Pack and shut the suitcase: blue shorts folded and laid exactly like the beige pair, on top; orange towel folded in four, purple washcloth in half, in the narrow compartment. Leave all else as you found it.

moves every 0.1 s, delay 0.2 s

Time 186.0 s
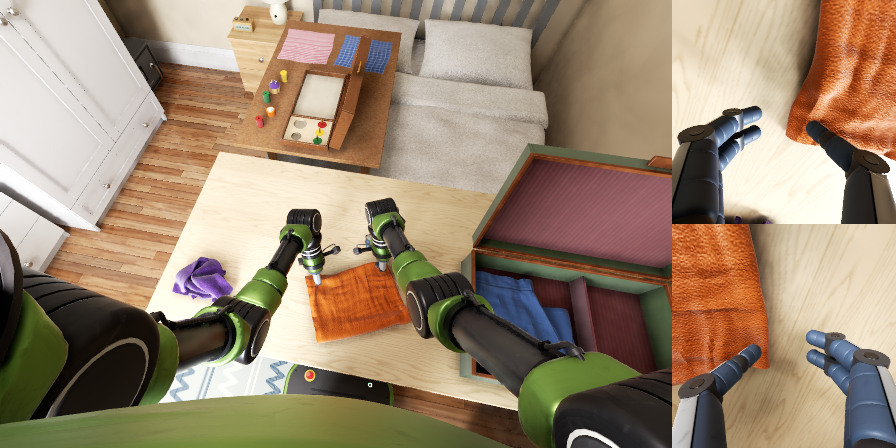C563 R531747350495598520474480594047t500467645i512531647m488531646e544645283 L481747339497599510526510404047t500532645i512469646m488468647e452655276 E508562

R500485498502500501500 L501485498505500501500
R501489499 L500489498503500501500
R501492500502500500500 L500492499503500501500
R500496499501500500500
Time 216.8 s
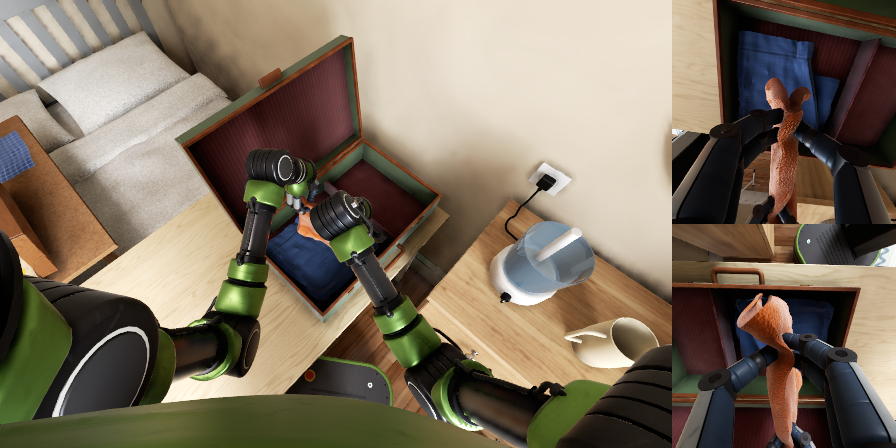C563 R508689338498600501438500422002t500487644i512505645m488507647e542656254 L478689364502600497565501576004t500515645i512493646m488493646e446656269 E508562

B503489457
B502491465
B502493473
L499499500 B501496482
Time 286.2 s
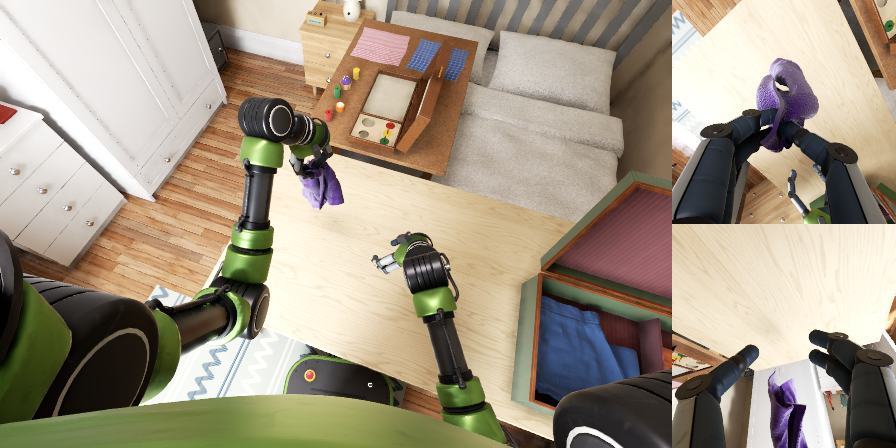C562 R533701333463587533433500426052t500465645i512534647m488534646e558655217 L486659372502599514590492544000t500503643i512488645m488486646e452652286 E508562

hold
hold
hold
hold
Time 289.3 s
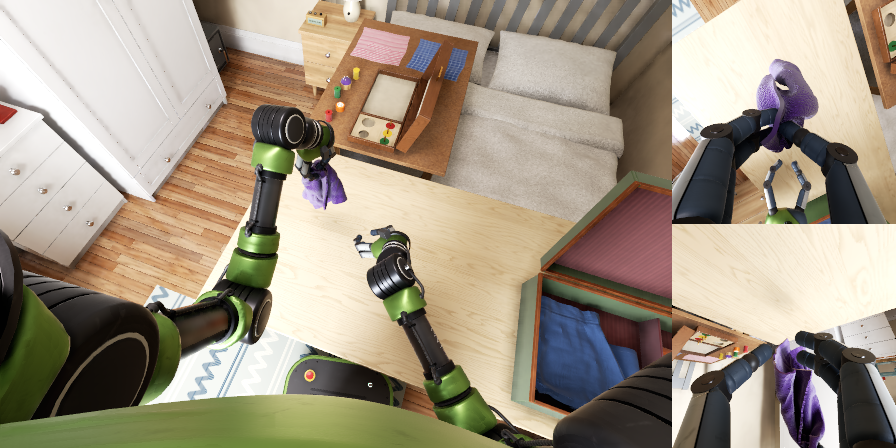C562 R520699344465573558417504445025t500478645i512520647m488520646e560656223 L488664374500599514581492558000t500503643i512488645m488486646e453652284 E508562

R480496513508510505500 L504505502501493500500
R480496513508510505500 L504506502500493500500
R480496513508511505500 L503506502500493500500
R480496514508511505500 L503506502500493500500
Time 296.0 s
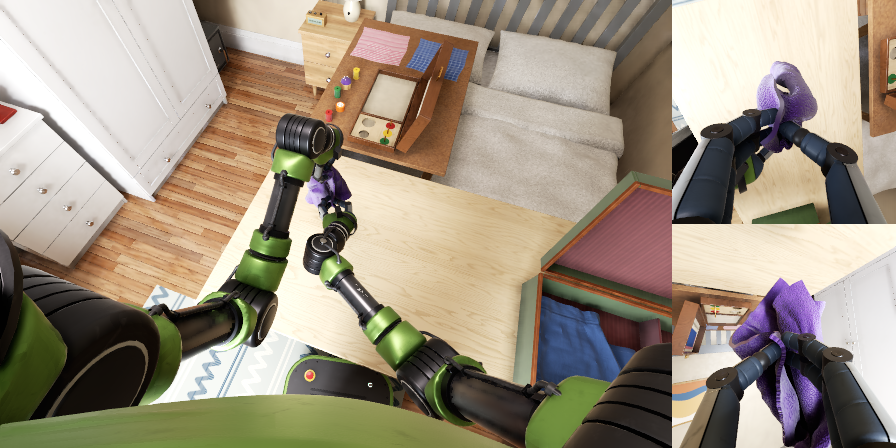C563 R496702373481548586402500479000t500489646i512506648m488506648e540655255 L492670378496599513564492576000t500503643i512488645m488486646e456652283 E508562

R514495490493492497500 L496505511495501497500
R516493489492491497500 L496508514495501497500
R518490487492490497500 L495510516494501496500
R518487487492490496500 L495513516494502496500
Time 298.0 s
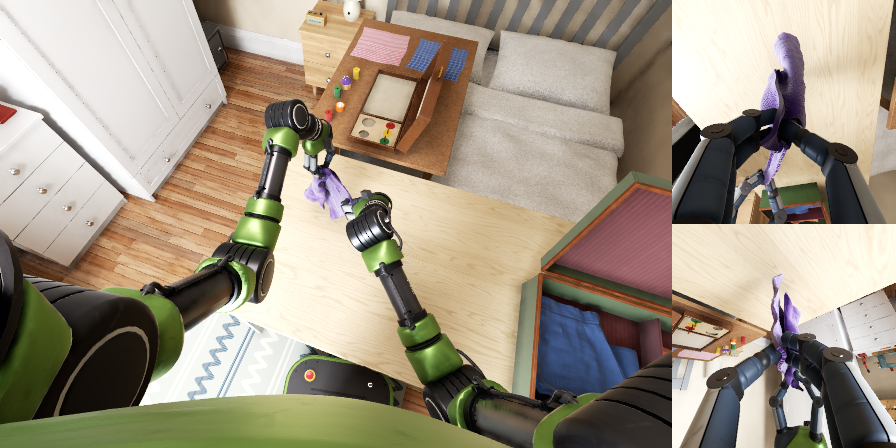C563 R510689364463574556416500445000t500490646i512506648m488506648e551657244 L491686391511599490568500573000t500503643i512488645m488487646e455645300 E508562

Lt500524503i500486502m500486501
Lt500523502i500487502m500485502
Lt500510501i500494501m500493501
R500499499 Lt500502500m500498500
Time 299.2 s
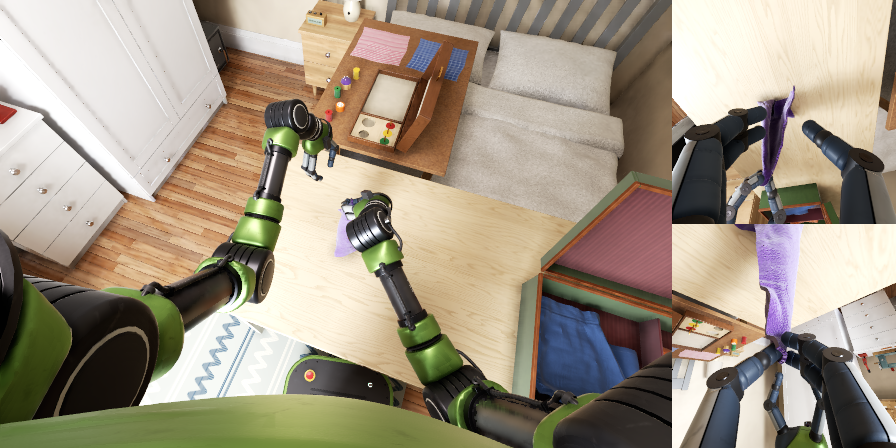C563 R510689364464574556416500445000t500490646i512506648m488506647e551657244 L490686391510599491568500573037t500528646i512474647m488473647e455645300 E508562

hold
R501497498 L500499498499500499500
R503495497500499499500 L501500497498500498500
R505491495499498499500 L501500496497499497500
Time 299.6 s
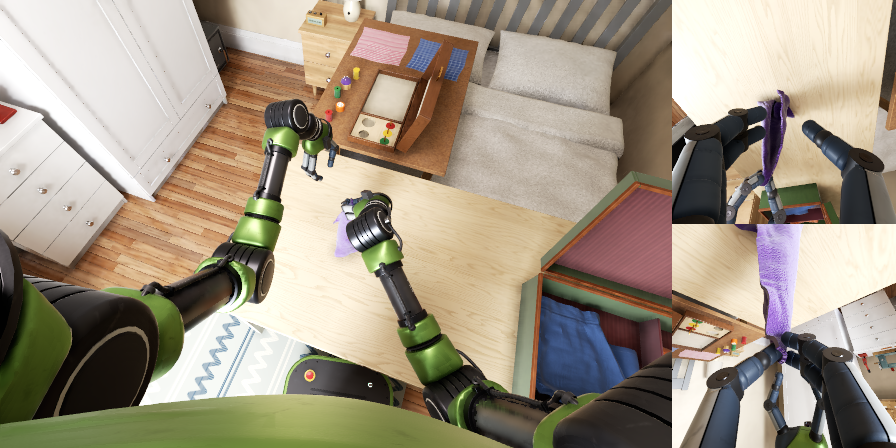C563 R510689364464574556416500446000t500490646i512506648m488506647e551657244 L490686391510599491568500573037t500528646i512474647m488473647e455645300 E508562

R507488494498497499500 L501501494497499496500
R509483493498496498500 L501501492496498495500
R510481492498495498500 L502502491495498493500
R512477490497494497500 L502502490494497492500
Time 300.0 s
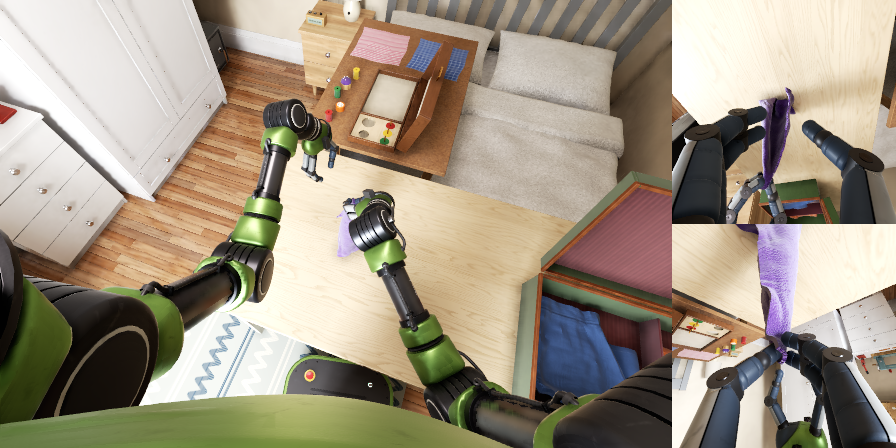C563 R511687363463575555417500444000t500490646i512506648m488506647e551657244 L491686390513598488567500574037t500528646i512474647m488473647e454645300 E508562

R514475489496494497500 L502503489493497491500
R515473488496493496500 L502504487493497490500
R516472488496493496500 L503504487492497490500
R516472488496493496500 L503504487492497490500
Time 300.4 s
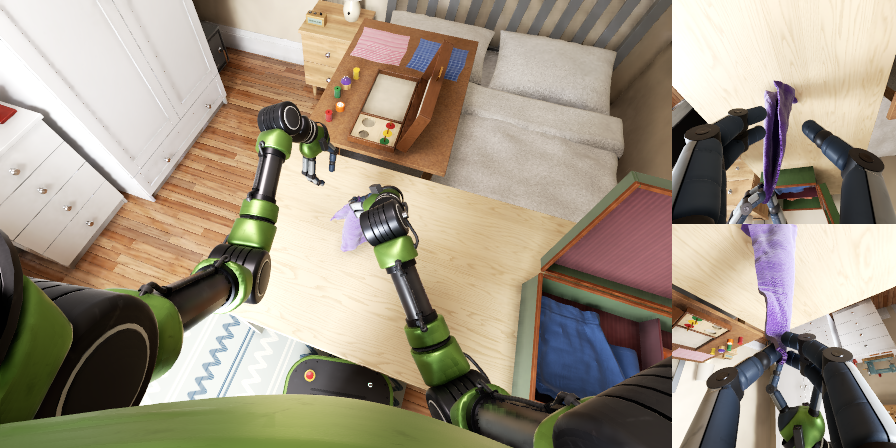C563 R515680360462578550421501439000t500490646i512506648m488506647e552658243 L491687387522596482565499576037t500528646i512474647m488473647e453646299 E508562

R515472488496494497500 L503503488492496490500
R515472488497494497500 L503504487493497490500
R515472488497493497500 L503504487493497490500
R515472489496493496500 L502504487492497490500
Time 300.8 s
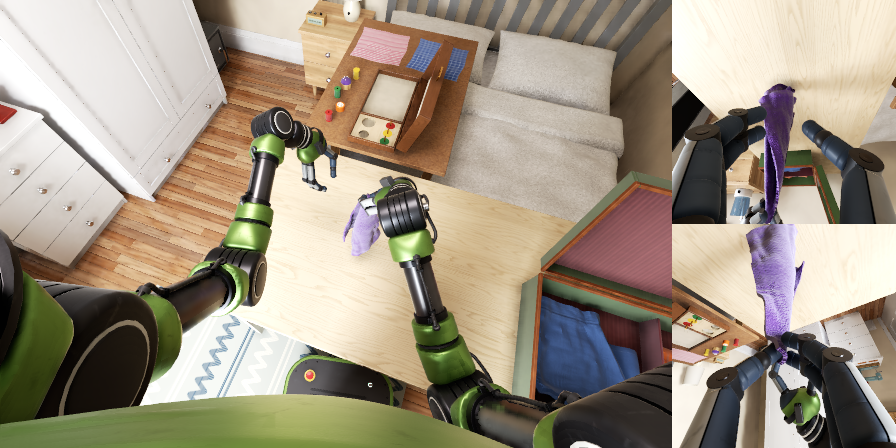C563 R520671356462582543426501433000t500491646i512506648m488506647e552657243 L493688383534591474562499578037t500528646i512474647m488473647e451646298 E508562

R515472489496493496500 L502504487492496490500
R514474490496494496500 L502503488493497491500
R513477490497494497500 L502503490494497492500
R511481491497495498500 L502502491495498493500
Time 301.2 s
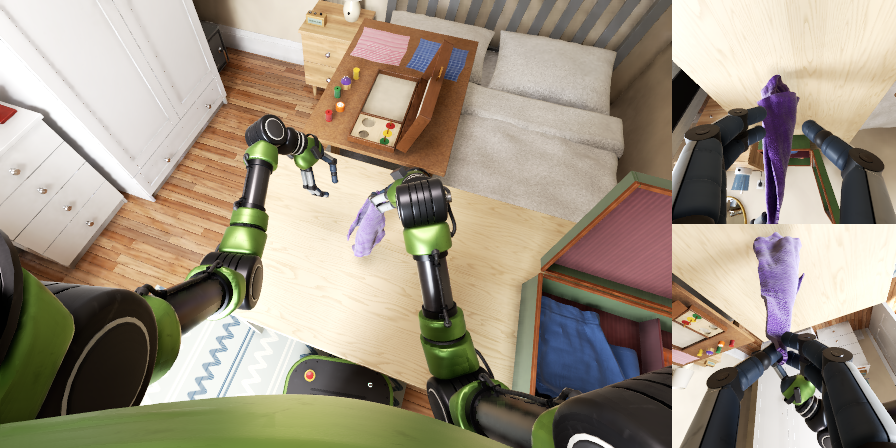C563 R525662353463585536431501427000t500491646i512506648m488506647e552657246 L494690379545583468559499581037t500528646i512474647m488473647e449647296 E508562

R509483493498496498500 L502502492495498494500
R507487494 L502501493496499495500
R505490495499498499500 L501501495
L501500497499499498500
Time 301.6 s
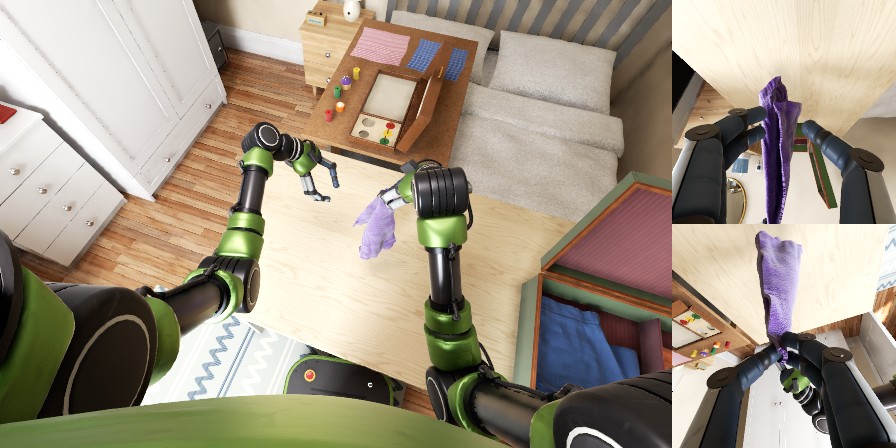C563 R529655350463587531436500423000t500491646i512506648m488506647e552657249 L495691376553577464557500582037t500528646i512474647m488473647e448648295 E508562

hold
hold
hold
hold
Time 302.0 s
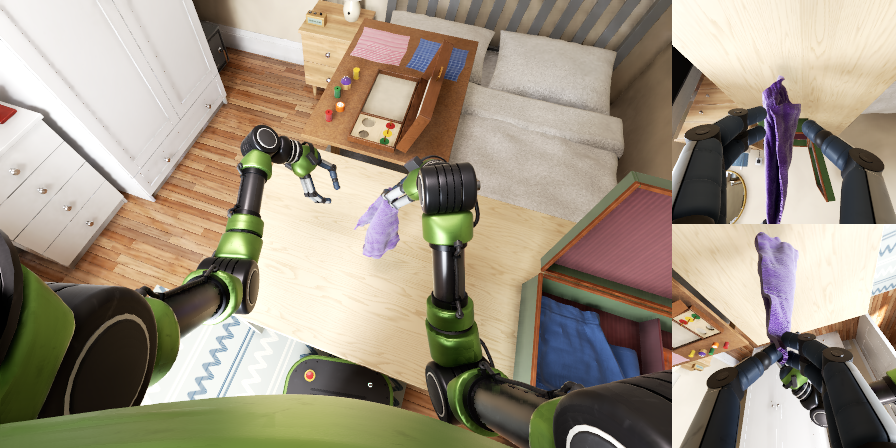C563 R531653349463588530437500422000t500491646i512506648m488506647e552657251 L495691375556574463556500583037t500528646i512474647m488473647e448648294 E508562

hold
hold
hold
hold
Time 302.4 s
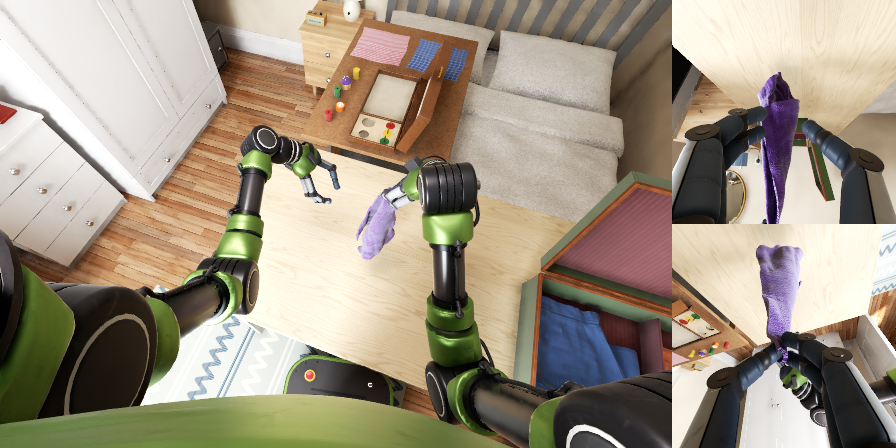C563 R531653349463588530437500422000t500491646i512506648m488506647e552657251 L495691375556574463556500583037t500528646i512474647m488473647e448648294 E508562

hold
hold
hold
hold
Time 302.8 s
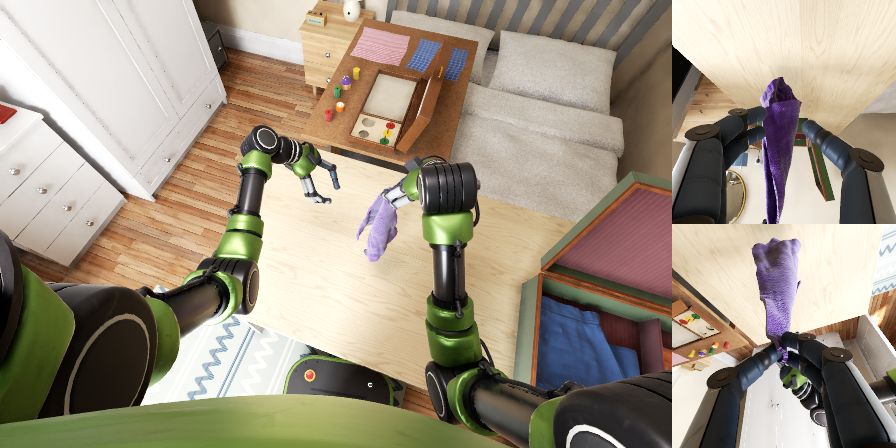C563 R531653349463588530437500422000t500491646i512506648m488506647e552657251 L495691375556574463556500583037t500528646i512474647m488473647e448648294 E508562

R501499499
hold
hold
hold
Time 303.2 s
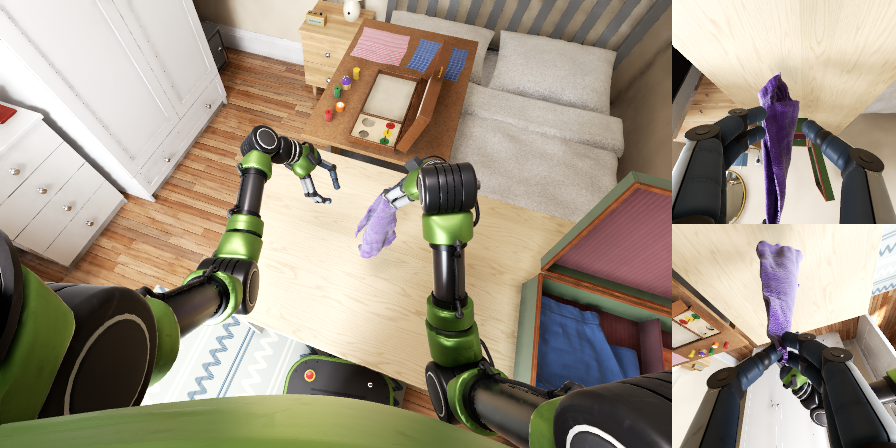C563 R531653349463588530437500422000t500491646i512506648m488506647e552657251 L495691375556574463556500583037t500528646i512474647m488473647e448648294 E508562

hold
hold
hold
hold
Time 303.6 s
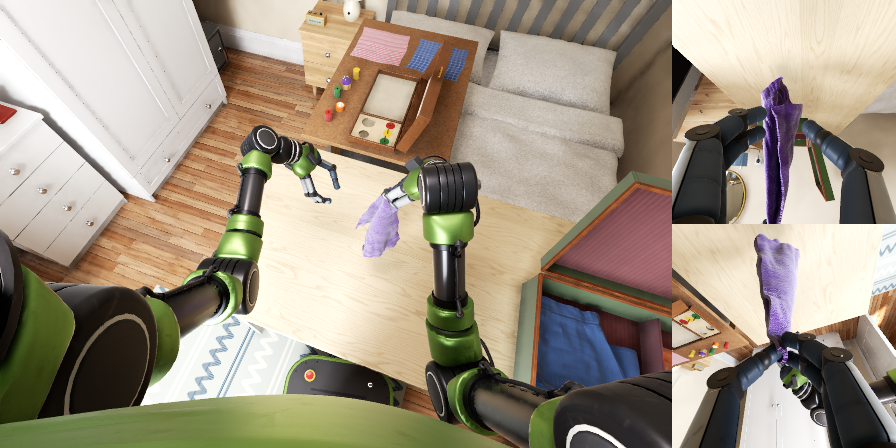C563 R531653349463588530437500422000t500491646i512506648m488506647e552657251 L495691375556574463556500583037t500528646i512474647m488473647e448648294 E508562

hold
hold
hold
hold
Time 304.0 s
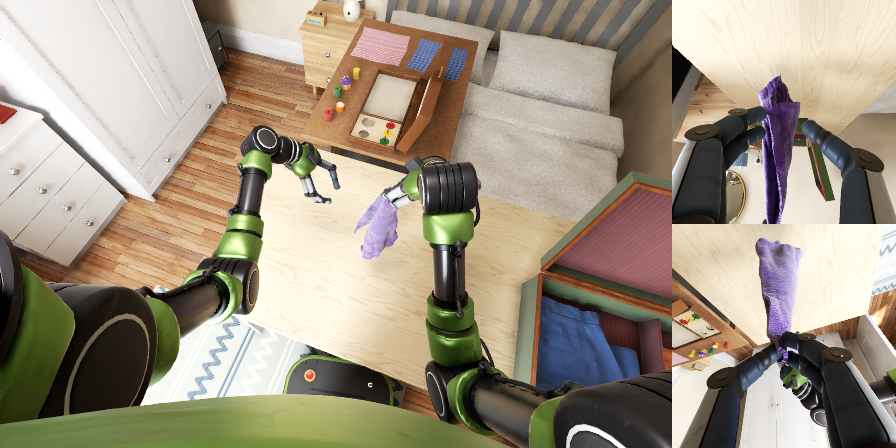C563 R531653349463588530437500422000t500491646i512506648m488506647e552657251 L495691375556574463556500583037t500528646i512474647m488473647e448648294 E508562

hold
hold
hold
hold
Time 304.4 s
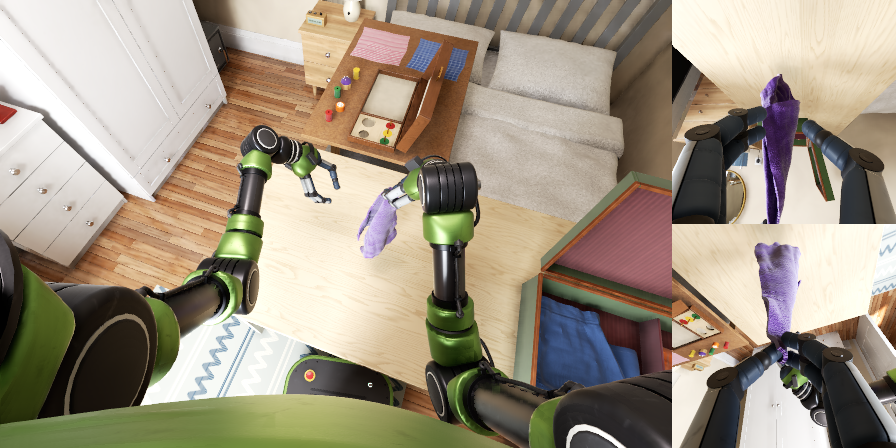C563 R531653349463588530437500422000t500491646i512506648m488506647e552657251 L495691375556574463556500583037t500528646i512474647m488473647e448648294 E508562

hold
hold
hold
hold
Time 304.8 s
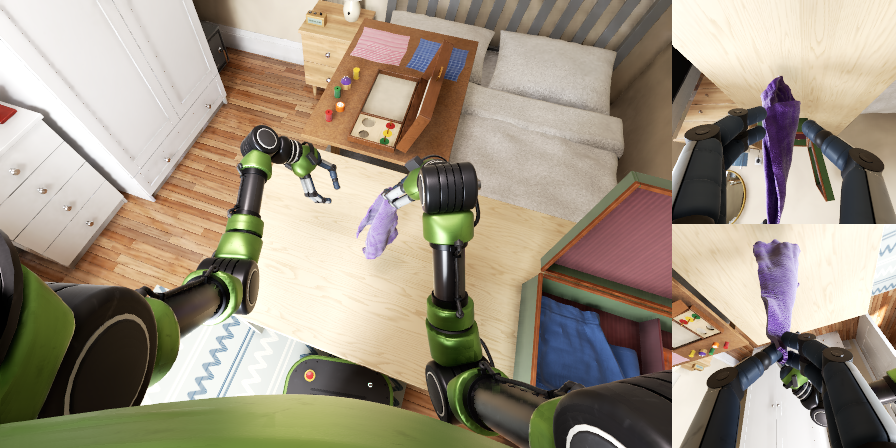C563 R531653349463588530437500422000t500491646i512506648m488506647e552657251 L495691375556574463556500583037t500528646i512474647m488473647e448648294 E508562

hold
hold
hold
hold
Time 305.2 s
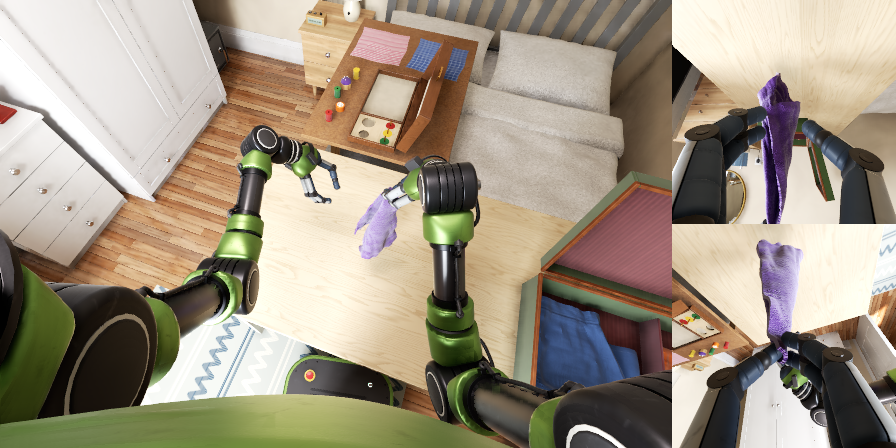C563 R531653349463588530437500422000t500491646i512506648m488506647e552657251 L495691375556574463556500583037t500528646i512474647m488473647e448648294 E508562

hold
hold
hold
hold
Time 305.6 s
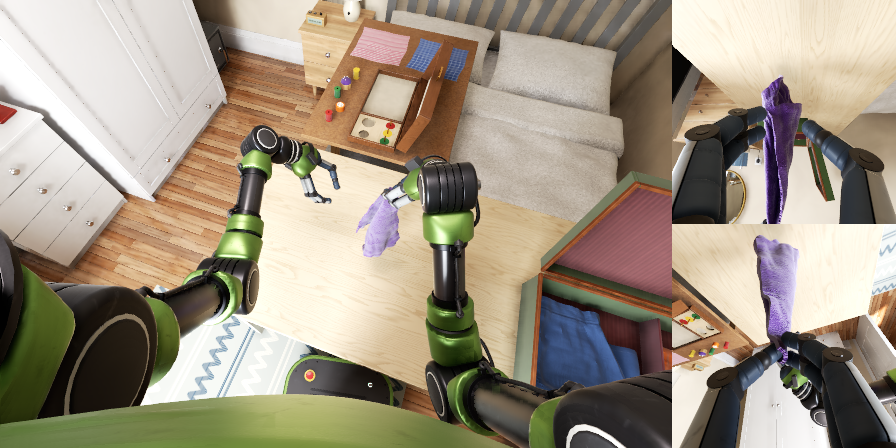C563 R531653349463588530437500422000t500491646i512506648m488506647e552657251 L495691375556574463556500583037t500528646i512474647m488473647e448648294 E508562

hold
hold
hold
hold
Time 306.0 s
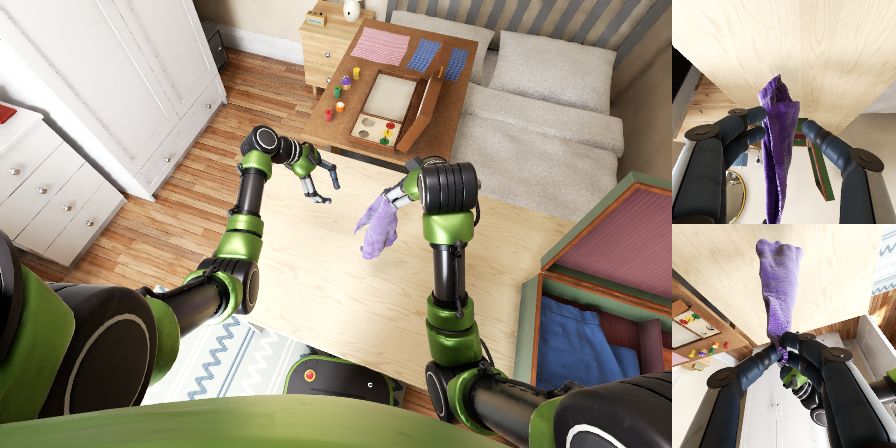C563 R531653349463588530437500422000t500491646i512506648m488506647e552657251 L495691375556574463556500583037t500528646i512474647m488473647e448648294 E508562

hold
hold
hold
hold
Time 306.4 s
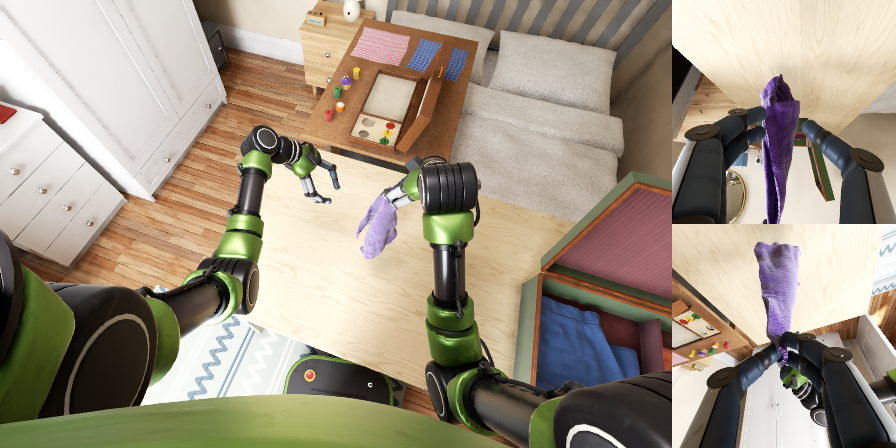C563 R531653349463588530437500422000t500491646i512506648m488506647e552657251 L495691375556574463556500583037t500528646i512474647m488473647e448648294 E508562

hold
hold
hold
hold
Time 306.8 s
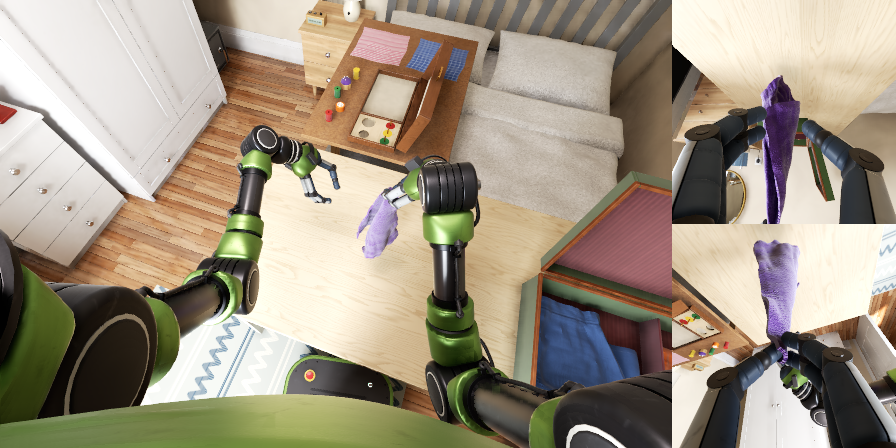C563 R531653349463588530437500422000t500491646i512506648m488506647e552657251 L495691375556574463556500583037t500528646i512474647m488473647e448648294 E508562

hold
hold
hold
hold
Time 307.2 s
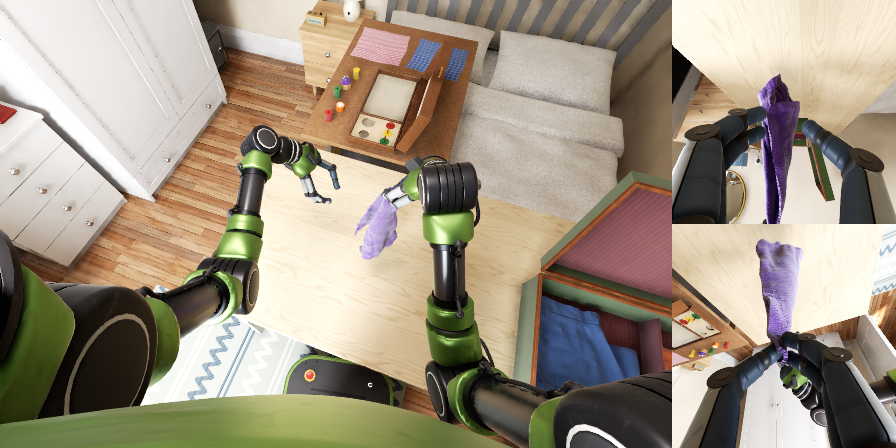C563 R531653349463588530437500422000t500491646i512506648m488506647e552657251 L495691375556574463556500583037t500528646i512474647m488473647e448648294 E508562

hold
hold
hold
hold
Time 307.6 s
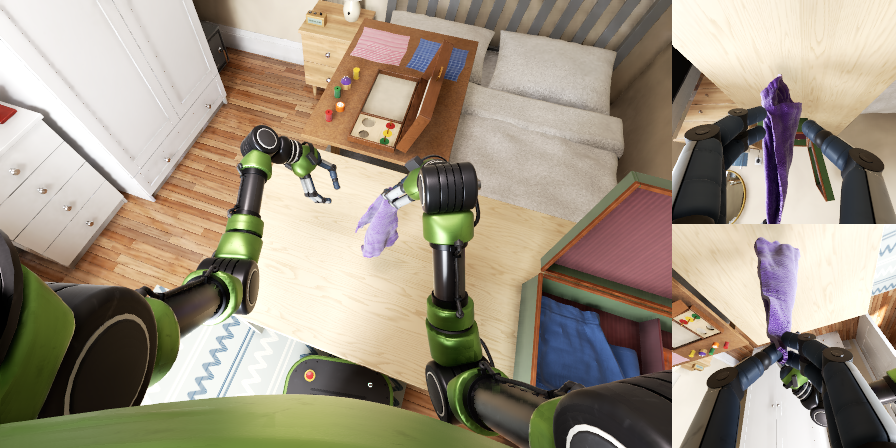C563 R531653349463588530437500422000t500491646i512506648m488506647e552657251 L495691375556574463556500583037t500528646i512474647m488473647e448648294 E508562

hold
hold
hold
hold
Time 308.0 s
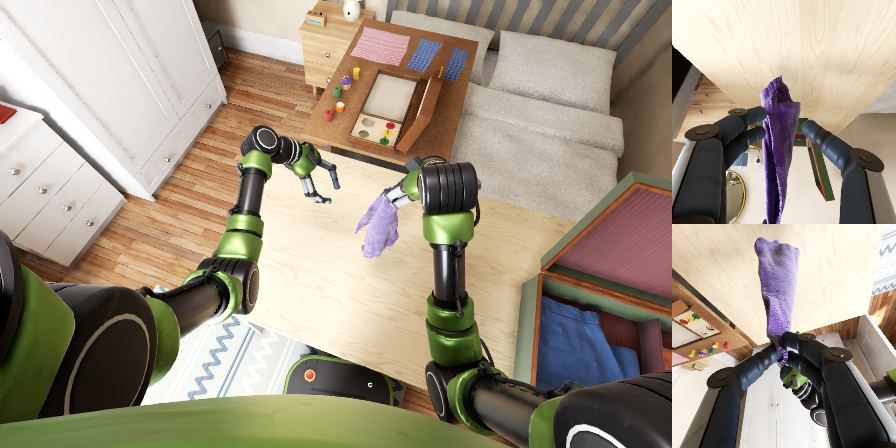C563 R531653349463588530437500422000t500491646i512506648m488506647e552657251 L495691375556574463556500583037t500528646i512474647m488473647e448648294 E508562

hold
hold
hold
hold
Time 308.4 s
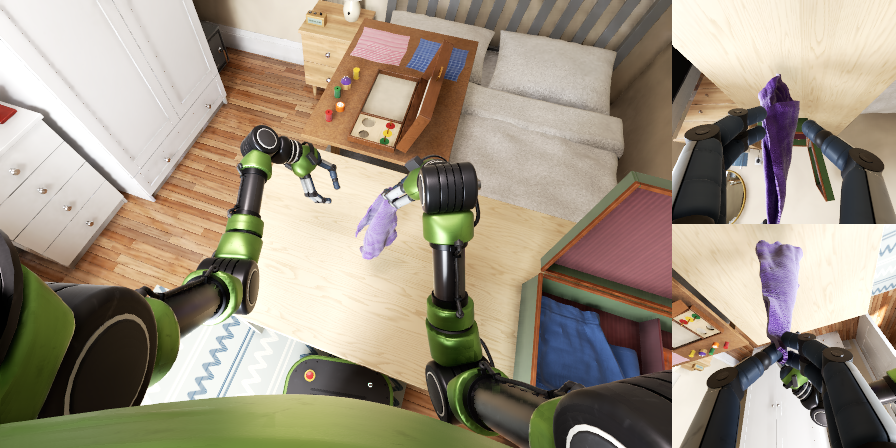C563 R531653349463588530437500422000t500491646i512506648m488506647e552657251 L495691375556574463556500583037t500528646i512474647m488473647e448648294 E508562

hold
hold
hold
hold
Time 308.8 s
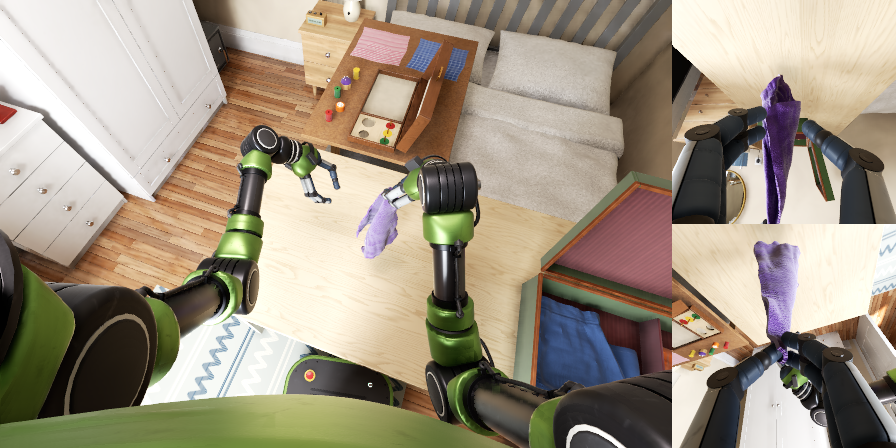C563 R531653349463588530437500422000t500491646i512506648m488506647e552657251 L495691375556574463556500583037t500528646i512474647m488473647e448648294 E508562

hold
hold
hold
hold
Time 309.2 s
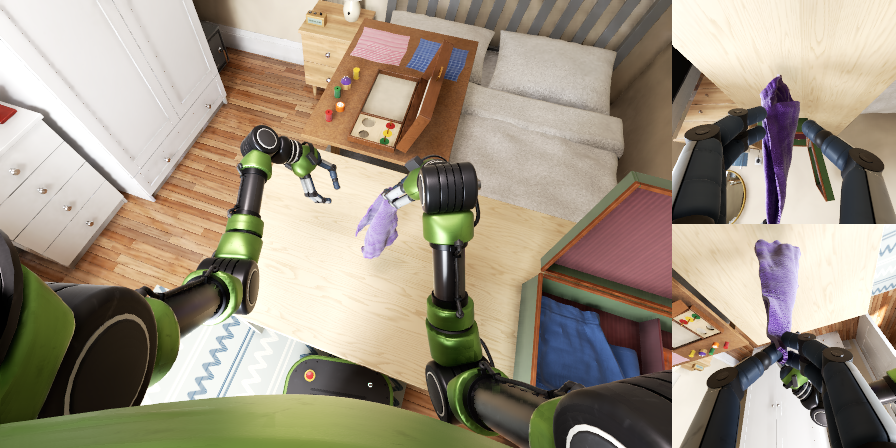C563 R531653349463588530437500422000t500491646i512506648m488506647e552657251 L495691375556574463556500583037t500528646i512474647m488473647e448648294 E508562

hold
hold
hold
hold
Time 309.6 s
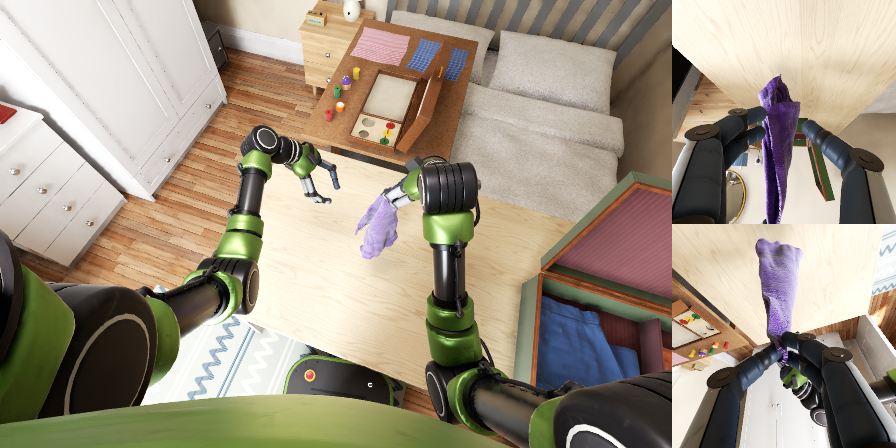C563 R531653349463588530437500422000t500491646i512506648m488506647e552657251 L495691375556574463556500583037t500528646i512474647m488473647e448648294 E508562

hold
hold
R500499499500501500500 L500500498t500497499i500502499m500502499
R500499500500503500500 L501501499500499500500t500491497i500507498m500507498
R500499500501505500500 L502502499500498499500t500496499i500503499m500503499
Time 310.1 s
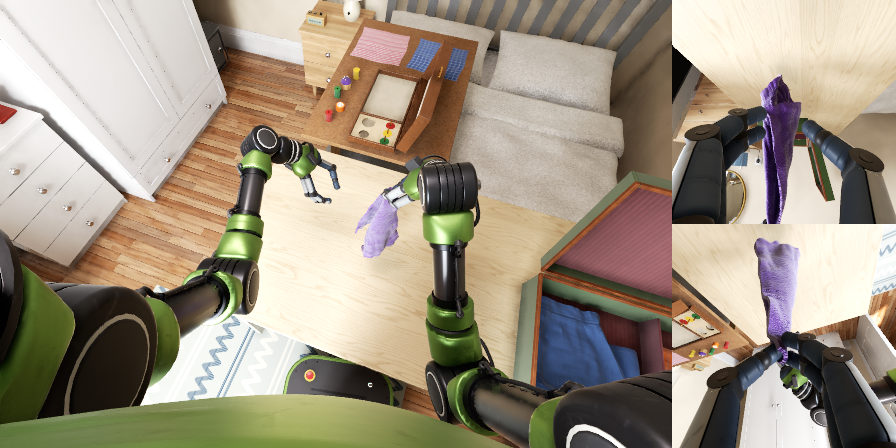C563 R531653349463588530437500422000t500491646i512506648m488506647e552657251 L495691375556574463556500583037t500528646i512474647m488473647e448648294 E508562

R501499501501506501500 L504503500499497498500t500490497i500508498m500508498
R502500501502508501500 L505504499499497498500t500503501i500498501m500499501
R502500502502510502500 L506505500499496498500m500498501
R502500503502512502500 L507506500500495498500
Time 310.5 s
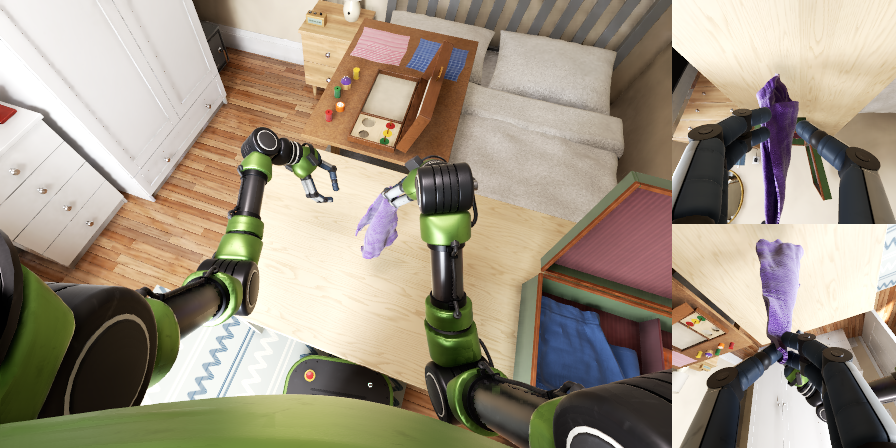C563 R531653349464588532434500425000t500491646i512506648m488506647e551657251 L496692375557574464554500584026t500521644i512479645m488478645e448649294 E508562

R502500504502514502500 L507506500500495497500t500502501
R502500504502515502500 L508507501499494497500
R502500504503515502500 L508507501499494496500
R502500504503515503500 L508508501499494496500
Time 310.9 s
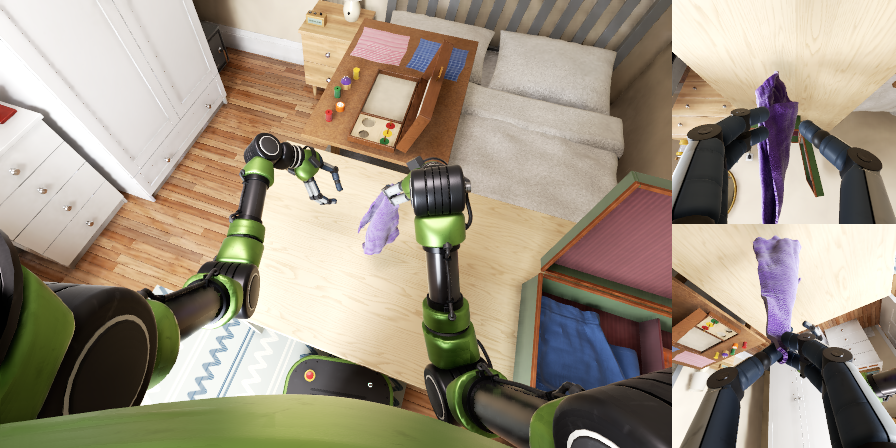C563 R532653351468586539423500436000t500491646i512505648m488506647e551657250 L498694376561571466549499587031t500525645i512476646m488477646e448649293 E508562

R502500504503515503500 L508508501499494496500
R502501504502515503500 L508508500499494497500
R502501504502515502500 L508507500500494497500
R502501504502515502500 L508507501500494497500
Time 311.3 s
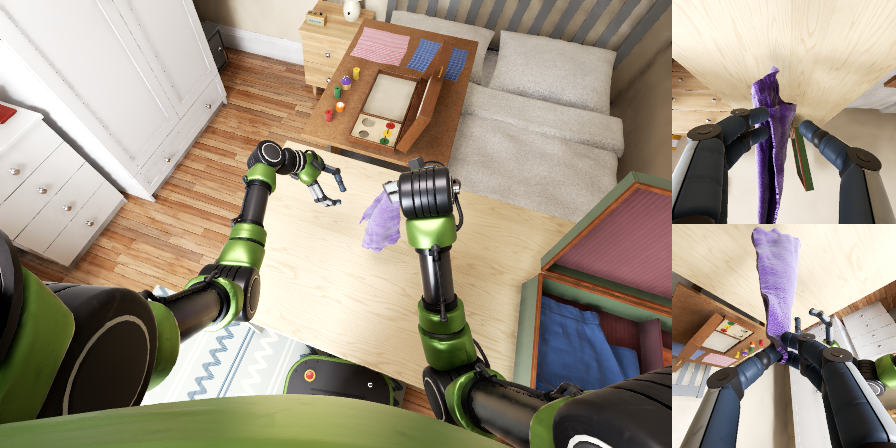C563 R533653353473584547413499450000t500491646i512505648m488506647e551657250 L501697376567568470543498590031t500525645i512476646m488477646e448650292 E508562

R502502504503516502500 L508507501500494497500
R502502504503516502500 L508508501499494497500
R502503504503515502500 L508508501499494496500
R502503504502515502500 L508508501499494496500
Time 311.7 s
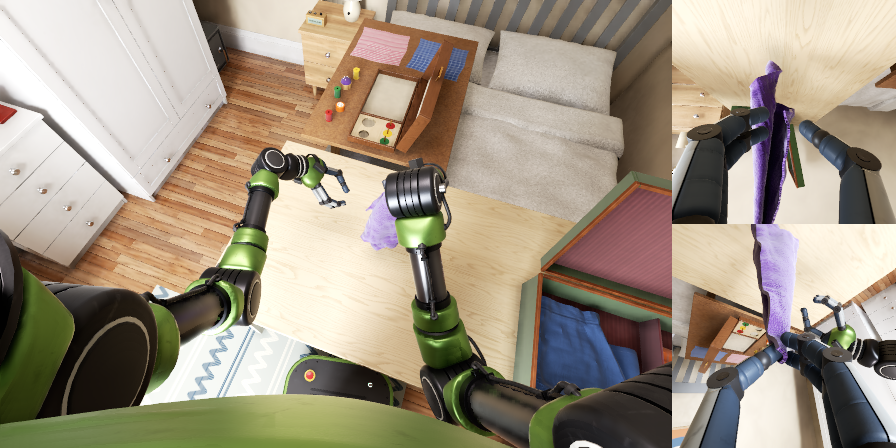C563 R533654355479582554406498467000t500491646i512505648m488506647e550657251 L504700377571566474536497593031t500525645i512476646m488477646e449650290 E508562

R502504504502515503500 L508508501499494496500
R502504505502515503500 L508508500499494497500
R502505505502515503500 L508507500499494497500
R502505505503515502500 L508507500499494497500
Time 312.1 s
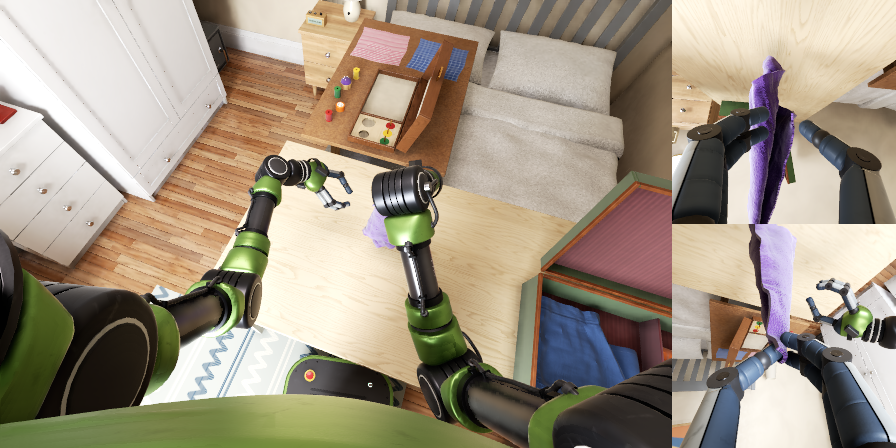C563 R534655357486580558402497482000t500491646i512505647m488506647e549656252 L506702378575562478531497595031t500525645i512476646m488477646e449651289 E508562

R502506504503515502500 L508507501499494497500
R502507504503515502500 L508507501500494496500
R502508504502515503500 L508507501500494497500
R502509505502516503500 L508508500499494497500
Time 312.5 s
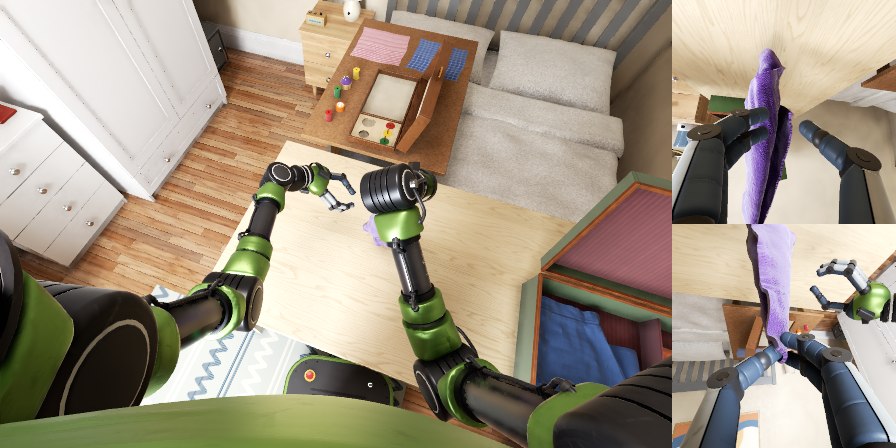C563 R535657359495578563400494499000t500491646i512505647m488506647e547656254 L509705378579559482524498597031t500525645i512476646m488477646e450651288 E508562

R502509505502515503500 L509507500499493497500
R501511504502512502500 L509508501499493496500
R501513501501508501500 L510508501499493496500
R501513500 L509508501499493497500
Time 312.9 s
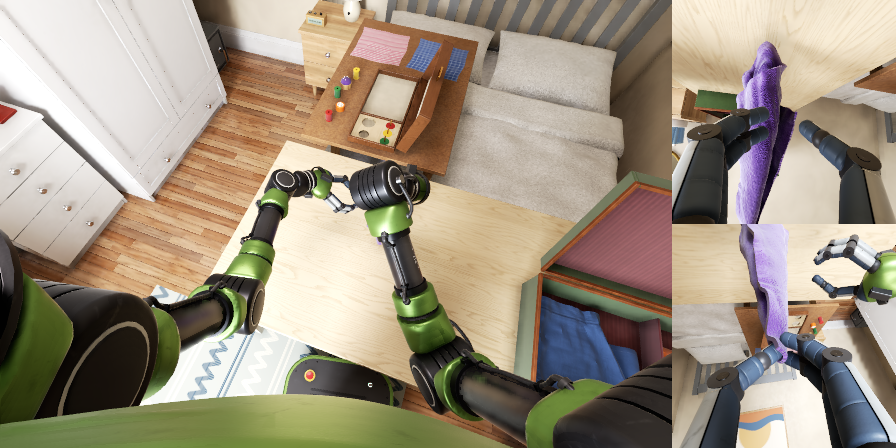C563 R536660361505576565402490519000t500491646i512504647m488505647e546655257 L512708379582556488516498599031t500525645i512476646m488477646e450652287 E508562

R501513499500502500500 L509507500498493498500
R500511499 L507506499499494498500
R500509498 L505504499499496498500
hold
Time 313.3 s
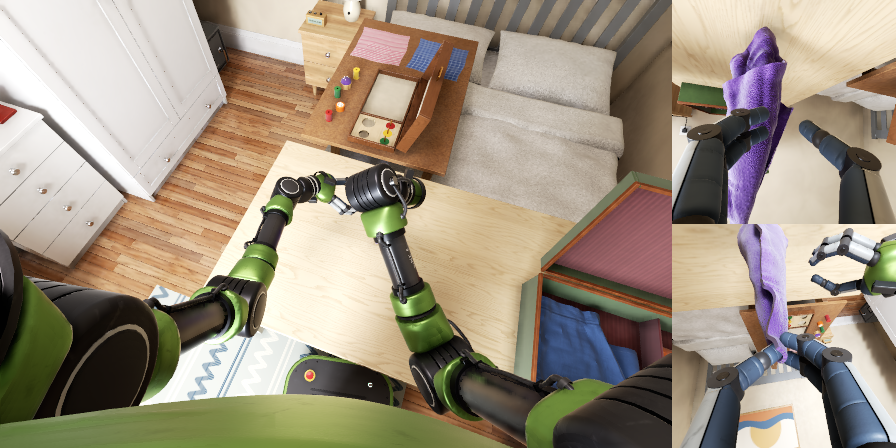C563 R536665362508576565403490524000t500491646i512504647m488505647e546655257 L515711380585552494508500600031t500525645i512476646m488477646e451652286 E508562

hold
R500500499
hold
hold
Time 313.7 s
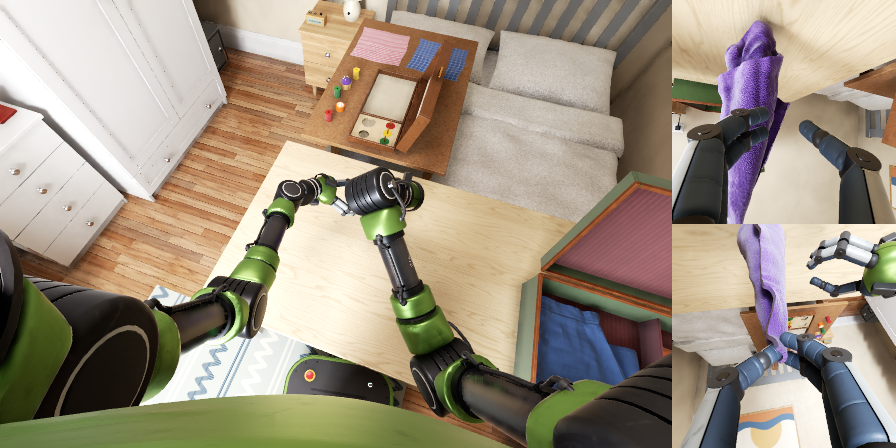C563 R536667362508576565404490524000t500491646i512504647m488505647e546655256 L516712380586551496505500600031t500525645i512476646m488477646e451652286 E508562

L501499499
hold
hold
hold
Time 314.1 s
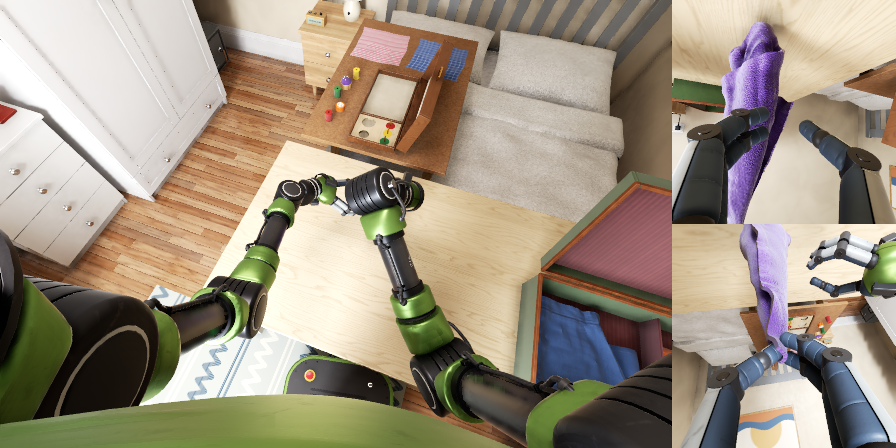C563 R536667362508576565404490524000t500491646i512504647m488505647e546655256 L516712380586551496505500600031t500525645i512476646m488477646e451652286 E508562

hold
hold
hold
hold
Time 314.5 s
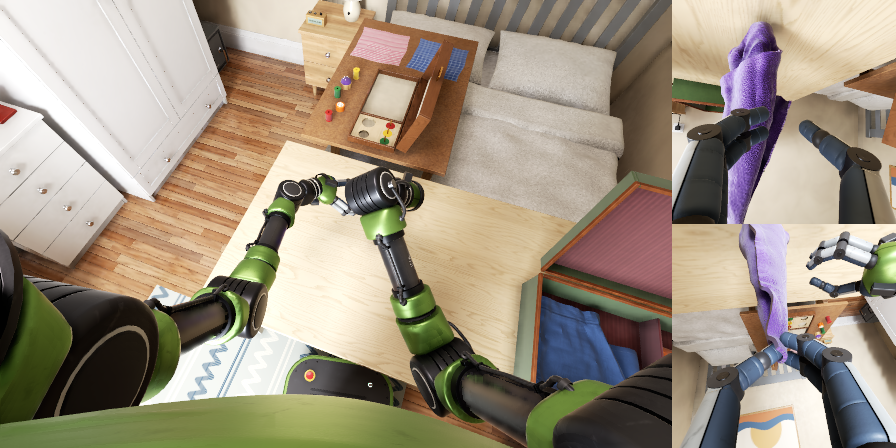C563 R536667362508576565404490524000t500491646i512504647m488505647e546655256 L516712380586551496505500600031t500525645i512476646m488477646e451652286 E508562

hold
hold
hold
hold
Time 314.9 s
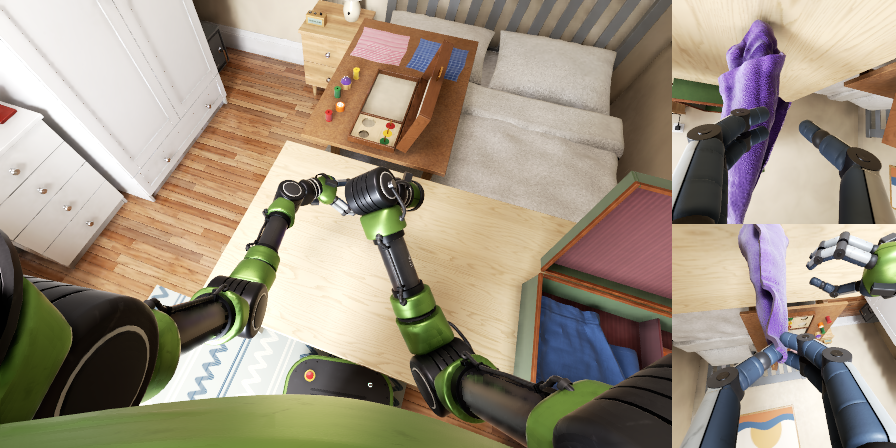C563 R536667362508576565404489524000t500491646i512504647m488505647e546655256 L516712380586551496505500600031t500525645i512476646m488477646e451652286 E508562

hold
hold
hold
hold
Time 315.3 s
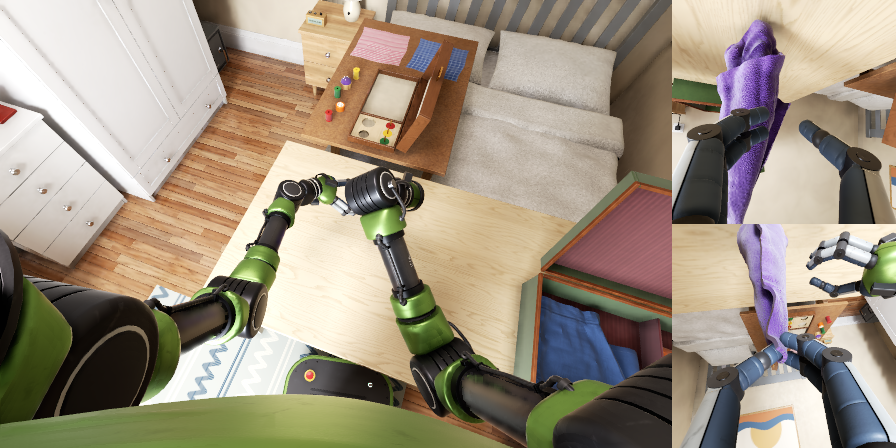C563 R536667362508576565404490524000t500491646i512504647m488505647e546655256 L516712380586551496505500600031t500525645i512476646m488477646e451652286 E508562

hold
hold
hold
hold
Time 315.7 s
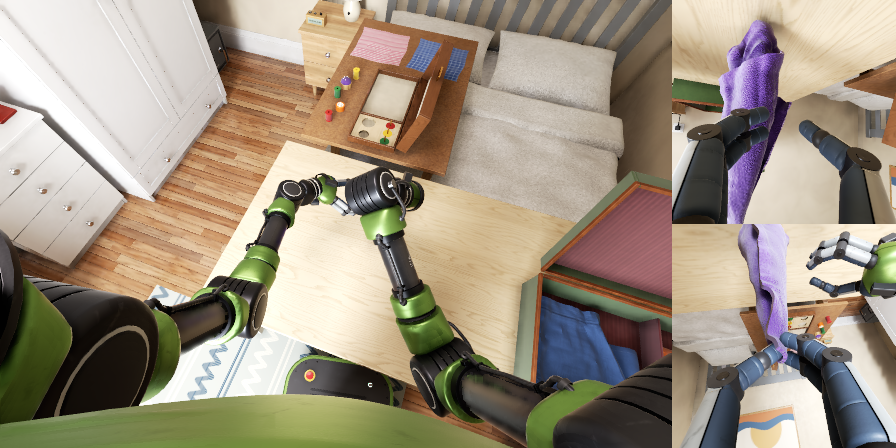C563 R536667362508576565404490524000t500491646i512504647m488505647e546655256 L516712380586551496505500600031t500525645i512476646m488477646e451652286 E508562

hold
hold
hold
hold
hold
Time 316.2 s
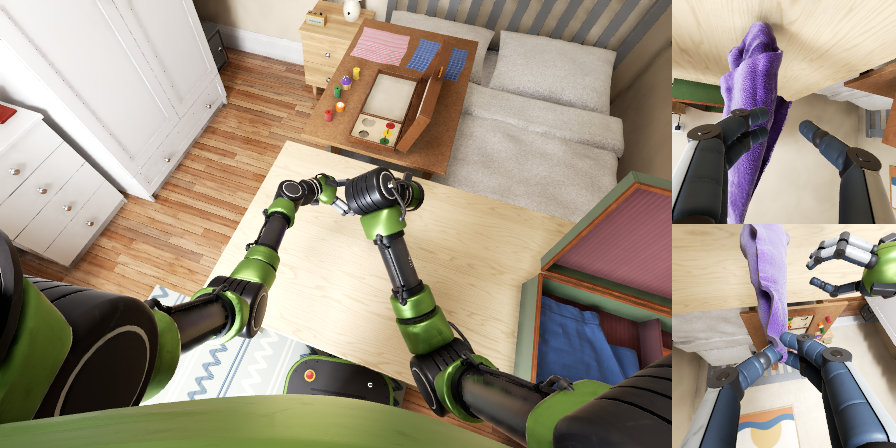C563 R536667362508576565404490524000t500491646i512504647m488505647e546655256 L516712380586551496505500600031t500525645i512476646m488477646e451652286 E508562

hold
hold
hold
hold
